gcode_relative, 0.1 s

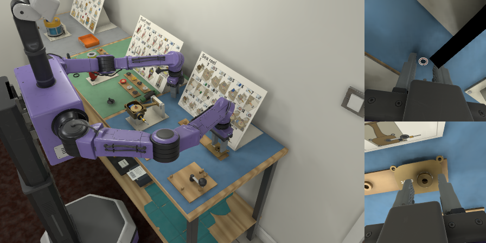R 616 -317 47, 0 0 -100, 12 -99 0, 43. L 653 132 26, 0 0 -100, -80 -60 0, 30. Base. Camera -10 -1050 1043, 38 64 -67, 86 -51 0

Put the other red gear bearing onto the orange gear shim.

G4 P0
